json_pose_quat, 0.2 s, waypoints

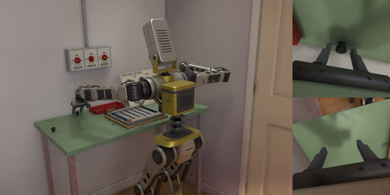R 248 -379 127, 0 0 -100, 2 100 0, 80. L 709 262 26, 53 3 -85, -5 100 0, 51. Base. Camera -1091 1067 652, 75 -61 -27, -64 -77 -3
{"right": {"position": [0.248, -0.379, 0.127], "rotation": [0.001, -0.011, -1.000, 0.001], "gripper": 0.080}, "left": {"position": [0.709, 0.262, 0.026], "rotation": [0.275, -0.026, 0.961, 0.007], "gripper": 0.051}, "base": [0.000, 0.000, 0.000]}

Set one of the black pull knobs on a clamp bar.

{"left": {"gripper": 0.011}}
